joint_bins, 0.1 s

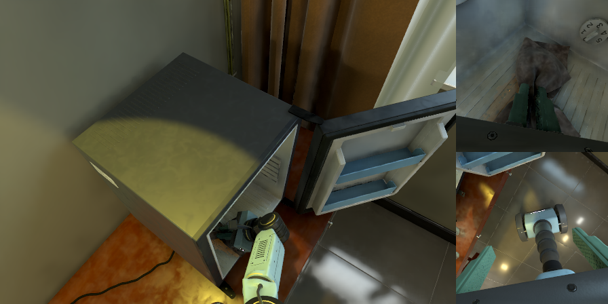R joints 115 5 -71 82 114 -112 86, 355 28 1310, 0 0 -100, 0 -100 0, 110. L joints 59 50 -92 73 -155 73 115, 516 526 837, 30 70 -65, 91 -41 -1, 12. Torso joints 350. Camera 188 505 1785, 55 -4 -83, -17 -98 -6

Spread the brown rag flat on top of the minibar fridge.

128 128 128 128 128 128 128 255 128 131 129 127 128 125 126 15 128
